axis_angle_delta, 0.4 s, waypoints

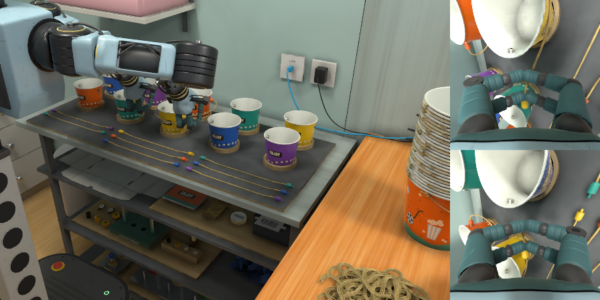R 462 -288 95, 51 -4 -86, -85 -15 -50, 0, tips 19 -4 111, 19 7 111, -19 7 110, -19 -7 110. L 464 -87 99, 51 3 -86, -86 -6 -51, 0, tips 19 4 110, 19 -7 111, -19 -7 110, -19 7 110. Base. Camera -575 -1010 707, 75 44 -50, 51 -86 1

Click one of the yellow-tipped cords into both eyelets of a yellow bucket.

right position: 4.2 0.8 -1.9; rotation: 0.27 -0.31 -0.91 6.0; thumb: 0.0 0.5 -0.3; index: 0.0 -0.8 -0.6; middle: 0.0 -0.6 -0.4; ring: 0.0 0.6 -0.4
left position: 4.4 -0.6 -1.4; rotation: 0.23 -0.97 0.00 3.0; thumb: 0.0 -0.4 -0.4; index: 0.0 0.7 -0.5; middle: 0.0 0.4 -0.3; ring: 0.0 -0.5 -0.3
base: 0.0 0.0 0.0
